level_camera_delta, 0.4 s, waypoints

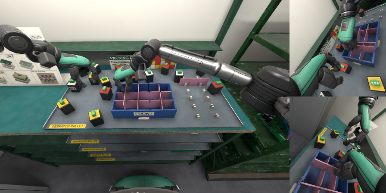R -87 352 348, -1 100 4, -99 -2 15, 0, tips 15 39 125, 24 51 126, 6 54 125, -10 42 57, -21 42 52. L -233 301 346, 0 100 0, -63 0 -77, 25, tips 15 -27 124, 23 -67 125, 6 -67 125, -10 -41 66, -21 -39 59. Base. Head -1 43. Camera 461, 0 75 66, 100 0 0

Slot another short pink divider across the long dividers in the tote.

R500504500499500500500t503510497i499499499m500496498r500500500l500500499 L501500499t500500500i500500500m500501500r500500500l500501499 E498496
